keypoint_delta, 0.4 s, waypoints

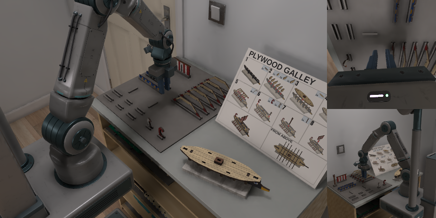R -34 749 1005, 1 100 0, 70 0 71, 20. Base. Camera 840, -3 65 76, 100 5 0

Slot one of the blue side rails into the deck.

R443520626497501503501501498 B500500500
